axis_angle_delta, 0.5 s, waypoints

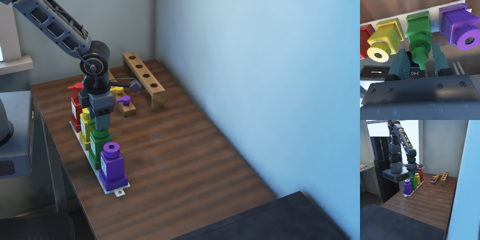R 375 -57 920, 0 -1 -100, 25 -97 1, 44. Base. Camera 345 -1092 1728, 19 76 -62, 98 -20 5

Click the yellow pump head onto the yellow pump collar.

position: 0.8 3.3 3.3; rotation: 0.52 0.83 -0.17 0.1; gripper: 4.8
base: 0.0 0.0 0.0
